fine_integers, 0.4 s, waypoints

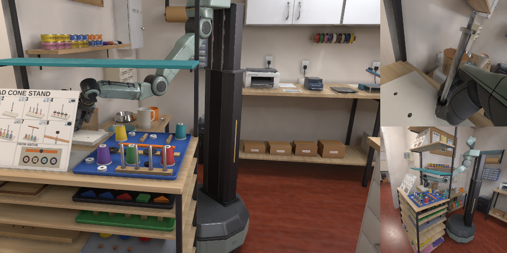R 754 -87 903, 34 -17 -92, -46 -89 0, 19, tips 19 37 148, 32 76 150, 8 76 149, -13 52 68. Base. Camera 1096 1294 1327, -57 -76 -31, -80 60 0
75416,-8684,90290,29116,-7043,5752,1948,1907,3709,14840,3176,7576,14973,773,7558,14918,-1340,5215,6757,0,0,0

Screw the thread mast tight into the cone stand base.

75265,-8713,90335,30725,-1385,5976,2761,1968,3211,14836,3121,8069,14976,768,8102,14914,-1339,5224,6760,8,0,5
